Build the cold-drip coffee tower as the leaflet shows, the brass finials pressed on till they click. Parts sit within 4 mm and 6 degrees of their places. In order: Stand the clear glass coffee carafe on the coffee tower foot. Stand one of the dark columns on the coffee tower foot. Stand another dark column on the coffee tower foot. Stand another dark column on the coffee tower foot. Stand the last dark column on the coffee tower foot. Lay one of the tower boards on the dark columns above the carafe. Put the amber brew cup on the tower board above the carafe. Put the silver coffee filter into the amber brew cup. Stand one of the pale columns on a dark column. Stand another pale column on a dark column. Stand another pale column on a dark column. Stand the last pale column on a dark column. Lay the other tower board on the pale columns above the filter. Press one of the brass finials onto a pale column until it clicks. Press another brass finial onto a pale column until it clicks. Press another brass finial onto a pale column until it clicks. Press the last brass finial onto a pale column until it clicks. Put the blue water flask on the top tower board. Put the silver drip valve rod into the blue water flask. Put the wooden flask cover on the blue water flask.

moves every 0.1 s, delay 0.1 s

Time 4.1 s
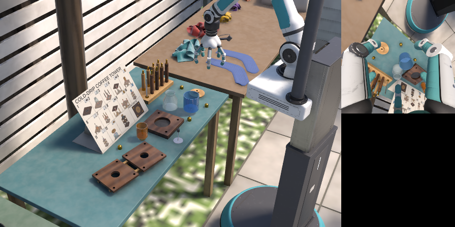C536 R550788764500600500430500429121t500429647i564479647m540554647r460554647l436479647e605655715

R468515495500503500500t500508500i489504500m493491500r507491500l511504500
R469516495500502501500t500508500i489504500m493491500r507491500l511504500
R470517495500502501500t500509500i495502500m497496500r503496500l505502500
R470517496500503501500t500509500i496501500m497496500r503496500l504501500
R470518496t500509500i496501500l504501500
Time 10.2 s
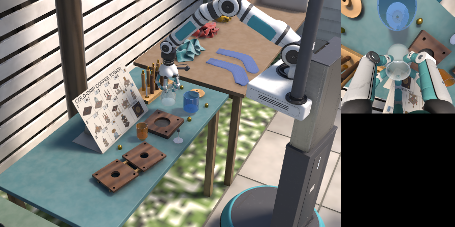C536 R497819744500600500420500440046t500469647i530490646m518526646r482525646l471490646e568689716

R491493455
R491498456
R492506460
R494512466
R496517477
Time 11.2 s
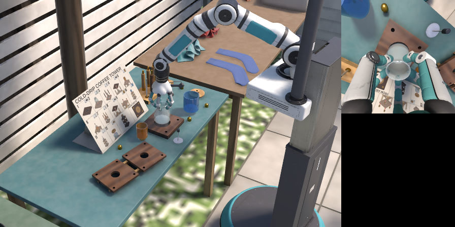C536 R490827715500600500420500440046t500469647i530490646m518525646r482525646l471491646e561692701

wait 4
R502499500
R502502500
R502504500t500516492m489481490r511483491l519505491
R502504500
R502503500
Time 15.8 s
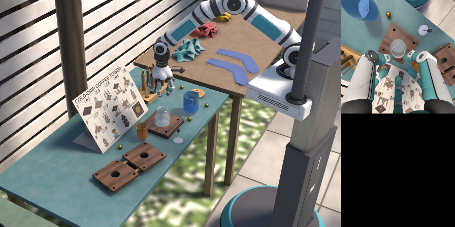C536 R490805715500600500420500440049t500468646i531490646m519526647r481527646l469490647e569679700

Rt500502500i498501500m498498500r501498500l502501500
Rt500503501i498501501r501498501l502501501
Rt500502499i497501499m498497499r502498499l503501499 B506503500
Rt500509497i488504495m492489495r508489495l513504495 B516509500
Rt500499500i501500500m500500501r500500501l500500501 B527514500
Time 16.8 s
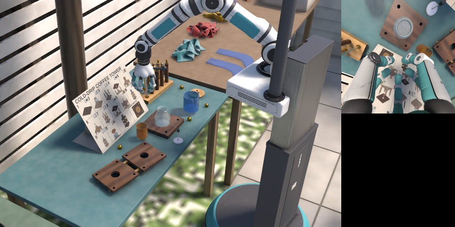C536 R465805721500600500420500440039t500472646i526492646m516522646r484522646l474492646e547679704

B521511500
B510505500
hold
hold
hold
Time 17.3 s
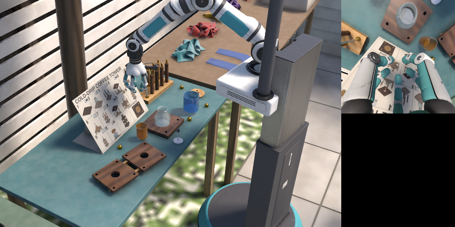C536 R458804723500600500420500440041t500472646i527491646m517523647r483523646l473491647e537678707

hold
hold
hold
hold
R503491503
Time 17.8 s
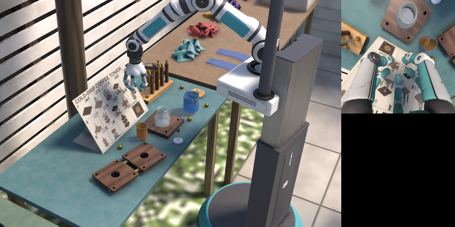C536 R458805723500600500420500440041t500472646i527491646m517523647r483523646l473491647e537679707

R504484509
R507480522500501500500
R510480535
R513484545500501500500
R514490549500502500500
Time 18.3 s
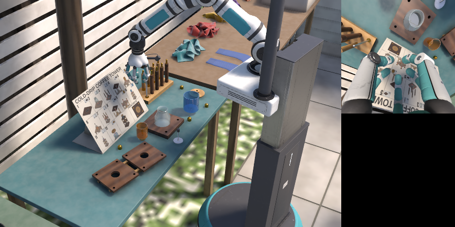C536 R461796734500600500420500440041t500472646i527491646m517523647r483523646l473491647e541675711

R515495551500502500500
R515498551
R515501551501502500500
R515505550
R514510550500502500500
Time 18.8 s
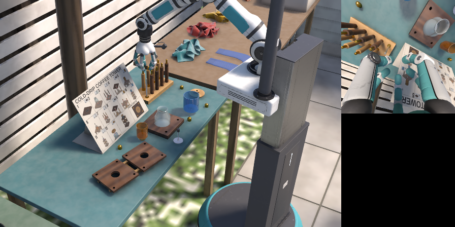C536 R468795763500600500418500443041t500472646i527491646m517523647r483523646l473491647e545676723

R513515547
R511520538501501500500
R509526528
R506533515
R503537504
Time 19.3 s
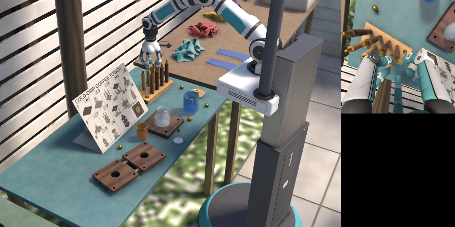C536 R474807784500600500417500445041t500472646i527491646m517523647r483523646l473491647e544686735

R501534499
R501528499
R501519500
R502511500
R502504500
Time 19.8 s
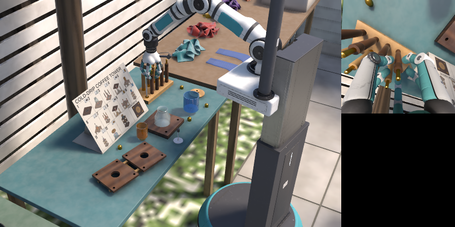C536 R474823784500600500417500445041t500472646i527491646m517523647r483523646l473491647e540696739

hold
hold
Rt500501500i499500500m499498500r501499500l502500500
Rt500504500i496501500m497495500r503496500l505501500
Rt500508500i493502500m495493500r505493500l508502500
Rt500510500i490503500m494491500r506492500l510503500
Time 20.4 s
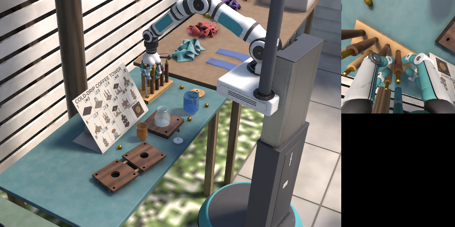C536 R474824784500600500417500445035t500474646i525492646m515520647r485521647l475492647e540697739

Rt500511500i489504500m493491500r507491500l511504500
Rt500504500i491503500m496495500r503496500l506502500
Ri495502500m499499499r501499499l501501499
Rt500505497i494502496m494492495r505493495l508503495
Rt500513493i484505489m488484488r512484489l519506488
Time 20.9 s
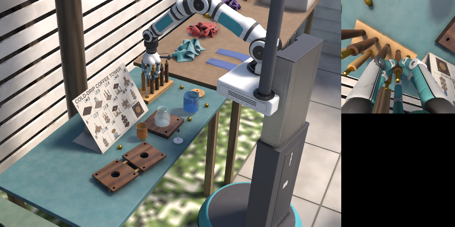C536 R474824784500600500417500445019t500483647i516495648m510514648r489515647l483495648e540696739

Rt500520488i475508481m483476480r517477481l528509480
Rt500521487i473509480m482475479r518475480l530509479
hold
Rr516476480
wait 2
R501490500
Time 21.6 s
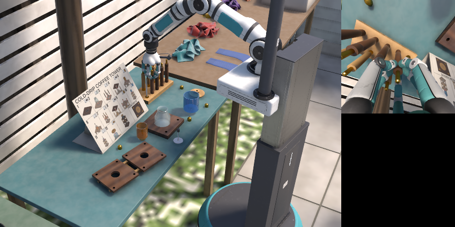C536 R474824784500600500417500445015t500484646i514495646m509512647r491513646l484495646e540697739

R502480500
R502467497
R503458492
R506456480
R510461468
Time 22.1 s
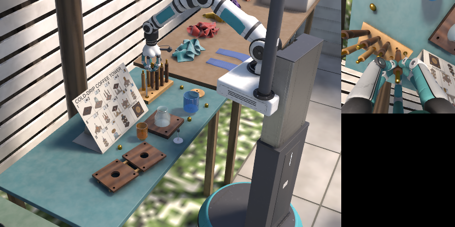C536 R475808781500600501417500445015t500484646i514495646m509512647r491513646l484495646e543687736

R512467460m481477479r516475480
R512473455
R513479452499500500500
R514483451
R514487450
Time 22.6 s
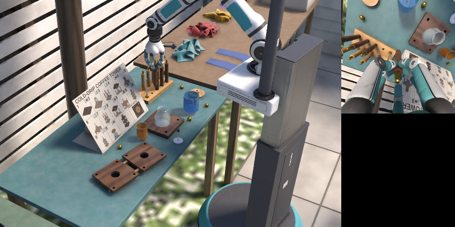C536 R481793757500600500416500445015t500484646i514495646m509512647r491513646l484495646e551669722

R514490449
R514492449
R514494449
R514498449
R514501449
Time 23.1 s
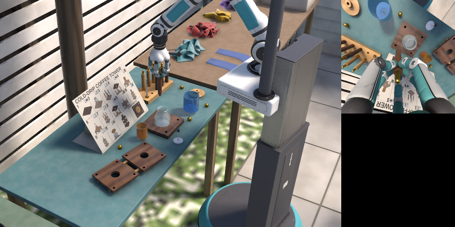C536 R487789728500600500416500445015t500484646i514495646m509512647r491513646l484495646e559658708

R514505449
R514510450
R513517453
R512525458
R509534471
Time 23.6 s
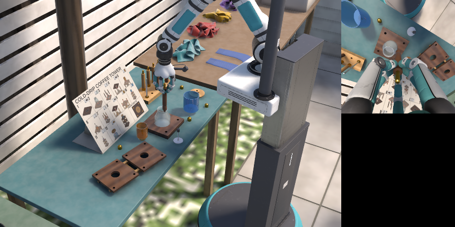C536 R494796701500600501416500445015t500484646i514495646m509512647r491513646l484495646e561656697

R505539485
R503536495
R502529499
R501520500
R501511500
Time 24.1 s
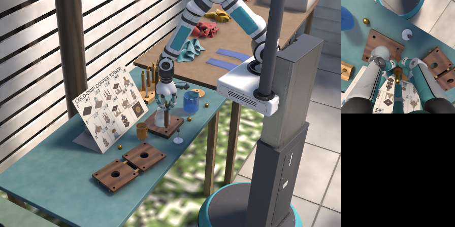C536 R496815694500600500417500445015t500484646i514495646m509512647r491513646l484495646e549664694

R502504500
Rm481478480r515475480l529508479
hold
hold
hold
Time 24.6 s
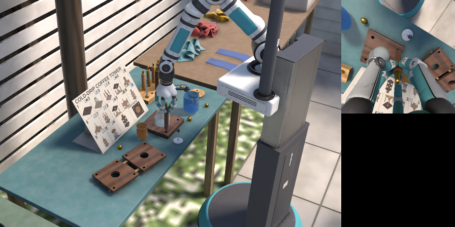C536 R495817694500600500417500445015t500484646i514495646m509512647r490513646l484495646e547666694

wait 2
R501502501
R500506502
R500509502
R501511501
R502511499
R502509499
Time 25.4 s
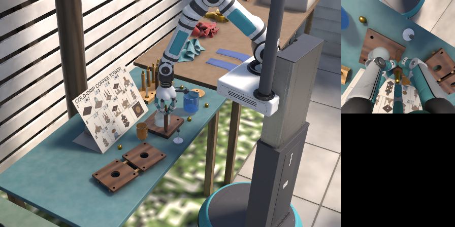C536 R495821695500600500416500445015t500484646i514495646m509512647r490513646l484495646e544669694

R501505499
R501501500
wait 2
Rt499516490i480507486m486482486r512480486l523507485
Rt500506497i493503496m495494496r504493496l508502496
Rt500499500i501500500m500501500r499500500l499500500
hold
Rt500499500m500500499r500500499
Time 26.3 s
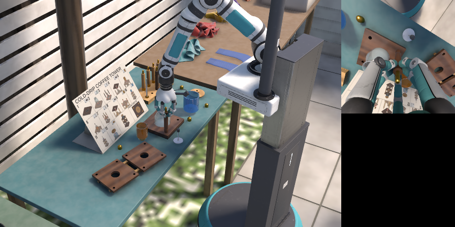C536 R495824695500600500417500445019t500483646i516495646m510514647r489514647l483494647e542671694

Ri500500499m500500499r500500499l500500499
Rt500497499i502499499m501502499r499502499l498499499
Rt500494500i506498500m504506500r497505500l495498500
Rt500494500i507498500r497505500l495498500
Rt500497500i504499501m503503500r498503500l497499500
Rm501501500r499501500l499500500
hold
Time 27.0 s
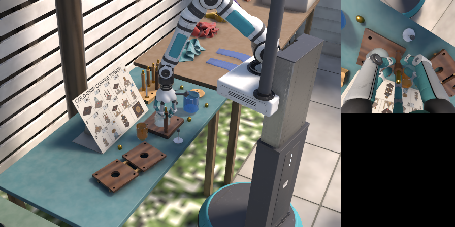C536 R495824695500600500417500445031t500476646i522493647m514519646r486519646l477492646e542671694

hold
R501491500
R501481500
R502471500
R502465501t500497500i503499500m502502500r498502500l498499500
R500466507500501500500t500495500i505498500m503504500r497504500l495498500
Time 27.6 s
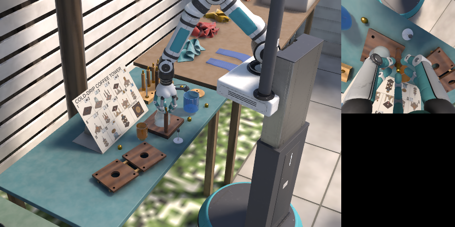C536 R495815695500600500417500445032t500476646i522493647m514519646r486519646l477493646e547666694

R499471516
R496477530500502500500i503499500l497499500
R494481543500503500500
R494485550500503500500
R494488551500503500500
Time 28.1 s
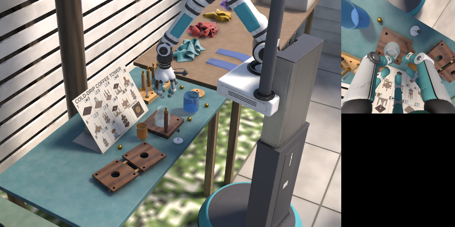C536 R493801710500600499414499448041t500471646i527491647m517523646r483523646l473491646e556659700

R493491551501503500500
R494493552501503500500
R494495552501503500500
R493496552501503500500
R494497552500503500500
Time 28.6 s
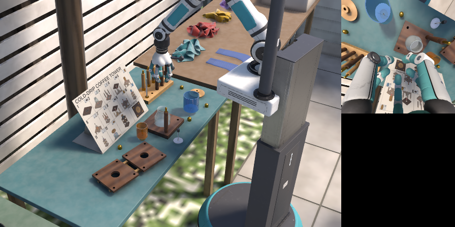C536 R489798739500600500412500453041t500471646i527491647m517523646r483523646l473491646e556661712

R494498552500503500500
R494499552501504500500
R493501552501504500500
R493503552501503501500
R494505551501503501500
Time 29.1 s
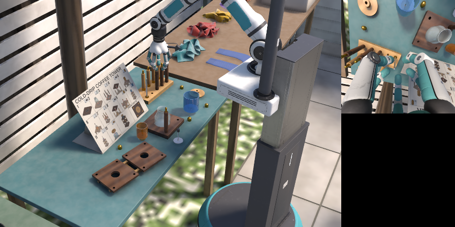C536 R484798768500600499409500459041t500471646i527491647m517523646r483523646l473491646e552670725

R494508550501503500500
R494511546500503500500
R496516536
R498521525501501501500
R500528512
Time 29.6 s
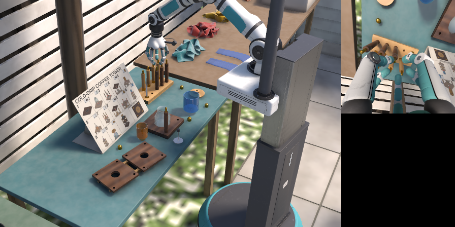C536 R481805793500600499407500463041t500471646i527491647m517523646r483523646l473491646e548684739

R501533503
R501533500
R501528500
R501519499
R501511499
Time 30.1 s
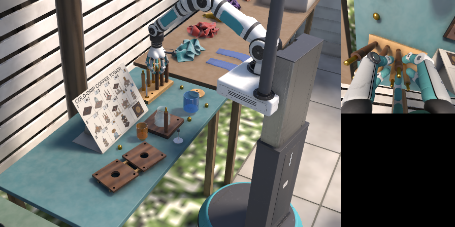C536 R481822795500600500407500463041t500471646i527491647m517523646r483523646l473491646e544695744

hold
R502500500
hold
R501499500
hold
hold
